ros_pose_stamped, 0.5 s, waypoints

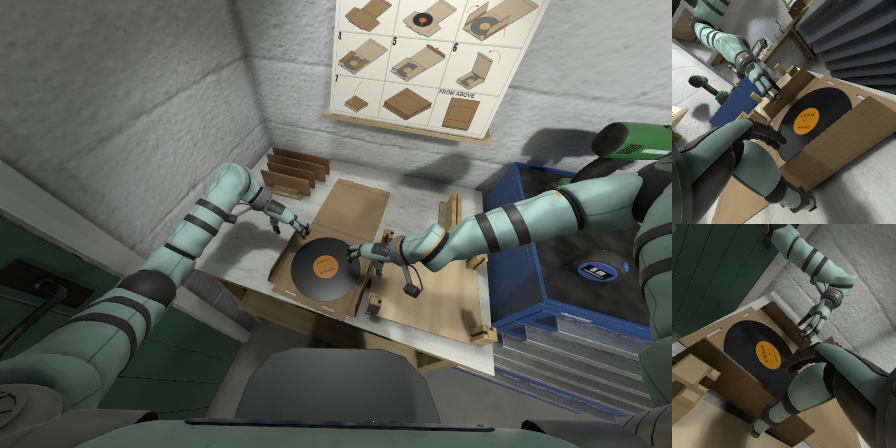R 372 -68 65, 5 11 -99, 44 89 12, 72, tips 13 -3 105, 18 79 105, 3 83 105. L 471 137 66, -2 -12 -99, 22 97 -12, 71, tips 13 2 104, 18 -80 105, 3 -83 105. Base. Head 1 49. Camera 110 1 594, 60 1 -80, 2 -100 0
right_pose: {position: {x: 0.3719, y: -0.0681, z: 0.0654}, orientation: {x: 0.227, y: 0.972, z: 0.059, w: 0.012}}
right_gripper: {position: 0.0719}
right_thumb: {thumb_x: 0.0128, thumb_y: -0.0033, thumb_z: 0.1051}
right_index: {index_x: 0.0179, index_y: 0.0794, index_z: 0.1053}
right_middle: {middle_x: 0.0033, middle_y: 0.0829, middle_z: 0.1052}
left_pose: {position: {x: 0.4714, y: 0.1370, z: 0.0659}, orientation: {x: -0.112, y: -0.992, z: 0.060, w: 0.004}}
left_gripper: {position: 0.0715}
left_thumb: {thumb_x: 0.0129, thumb_y: 0.0025, thumb_z: 0.1044}
left_index: {index_x: 0.0178, index_y: -0.0801, index_z: 0.1052}
left_middle: {middle_x: 0.0033, middle_y: -0.0831, middle_z: 0.1051}
base: {forward: 0.0000, left: 0.0000, turn_left: 0.000}
head: {pan: 0.018, tilt: 0.849}

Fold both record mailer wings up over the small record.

right_pose: {position: {x: 0.3650, y: -0.0816, z: 0.0440}, orientation: {x: 0.203, y: 0.978, z: 0.051, w: 0.011}}
right_gripper: {position: 0.0567}
right_thumb: {thumb_x: 0.0125, thumb_y: 0.0032, thumb_z: 0.1044}
right_index: {index_x: 0.0178, index_y: 0.0696, index_z: 0.1053}
right_middle: {middle_x: 0.0034, middle_y: 0.0733, middle_z: 0.1051}
left_pose: {position: {x: 0.4537, y: 0.1478, z: 0.0439}, orientation: {x: -0.130, y: -0.990, z: 0.056, w: 0.007}}
left_gripper: {position: 0.0528}
left_thumb: {thumb_x: 0.0129, thumb_y: -0.0080, thumb_z: 0.1044}
left_index: {index_x: 0.0177, index_y: -0.0705, index_z: 0.1052}
left_middle: {middle_x: 0.0033, middle_y: -0.0735, middle_z: 0.1051}
base: {forward: -0.0001, left: -0.0001, turn_left: 0.000}
